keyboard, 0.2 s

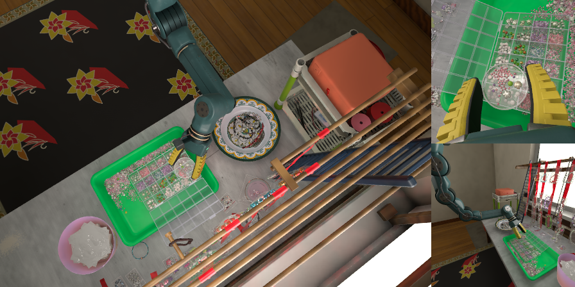R -82 980 206, -35 74 -57, -85 0 52, 63. Base. Camera 1048, 2 96 28, 100 -2 0

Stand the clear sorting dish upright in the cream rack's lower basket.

> d18 r18 w23 q4 x2
